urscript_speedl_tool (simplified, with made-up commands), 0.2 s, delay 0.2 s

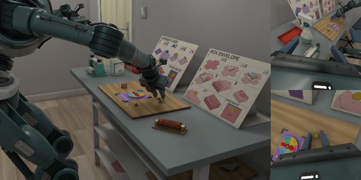R 108 424 1142, 31 81 49, 85 0 -53, 28. L -255 215 1592, 72 54 -44, -54 3 -84, 110. Base. Camera 456, 0 33 94, 100 -1 0

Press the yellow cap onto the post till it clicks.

right: speedl(in_tool([0.001, 0.000, 0.003, 0.00, 0.00, 0.00]), a=5)
right: rq_move(190)
left: speedl(in_tool([0.000, 0.000, 0.000, 0.00, 0.00, 0.00]), a=5)
left: rq_move(0)
set_base([0.000, 0.000, 0.00])
